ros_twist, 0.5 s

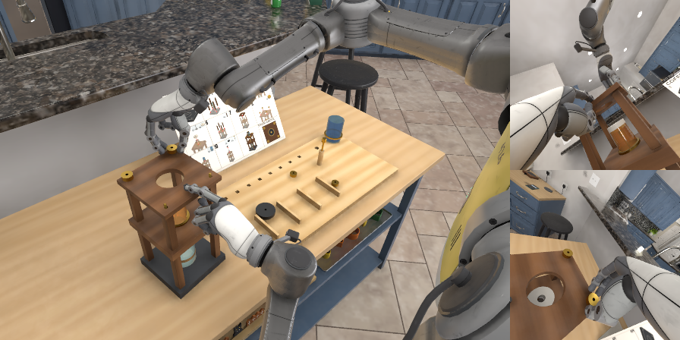R 716 8 324, 0 -2 -100, 90 44 -1, 25, tips 15 31 134, 26 72 135, 7 72 135, -10 43 71. L 569 90 251, 87 6 -49, -49 -4 -87, 0, tips 27 -85 102, 31 -118 131, 5 -44 70, -11 -40 63. Base. Camera 186 463 836, 42 -64 -65, -83 -56 2

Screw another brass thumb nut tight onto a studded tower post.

right_twist: {linear: {x: -0.001, y: 0.002, z: -0.003}, angular: {x: 0.01, y: 0.00, z: 0.55}}
right_gripper: {position: 0.000}
right_thumb: {thumb_x: 0.003, thumb_y: 0.043, thumb_z: -0.016}
right_index: {index_x: -0.003, index_y: -0.021, index_z: -0.008}
right_middle: {middle_x: -0.002, middle_y: -0.019, middle_z: -0.008}
right_ring: {ring_x: 0.000, ring_y: 0.000, ring_z: -0.006}
left_twist: {linear: {x: 0.000, y: 0.000, z: 0.001}, angular: {x: 0.00, y: 0.00, z: 0.00}}
left_gripper: {position: 0.000}
left_thumb: {thumb_x: 0.000, thumb_y: 0.000, thumb_z: 0.000}
left_index: {index_x: 0.000, index_y: 0.000, index_z: 0.000}
left_middle: {middle_x: 0.000, middle_y: 0.000, middle_z: 0.000}
left_ring: {ring_x: 0.000, ring_y: 0.000, ring_z: 0.000}
cmd_vel: {linear: {x: 0.000, y: 0.000}, angular: {z: 0.000}}
